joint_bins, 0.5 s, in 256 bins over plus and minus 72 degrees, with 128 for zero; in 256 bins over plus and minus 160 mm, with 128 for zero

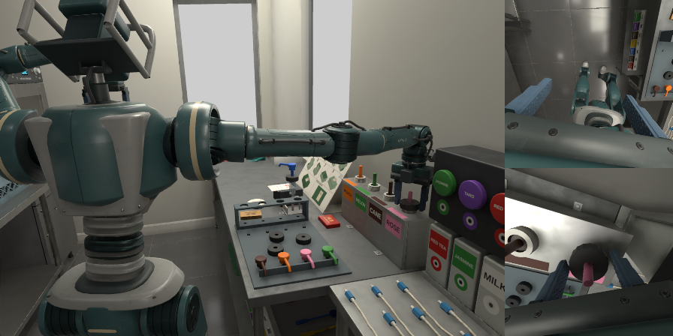R joints 50 82 -49 33 87 -86 -6, 275 -778 191, 0 1 -100, -71 -70 0, 64. L joints 142 41 -102 111 135 -98 70, 322 144 487, 0 0 -100, 0 -100 0, 110. Torso joints 473. Base. Camera -681 -394 595, 96 9 -28, 8 -100 -5

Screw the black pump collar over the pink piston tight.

125 126 133 126 126 128 48 148 127 128 128 129 127 129 128 255 132 128 128 128
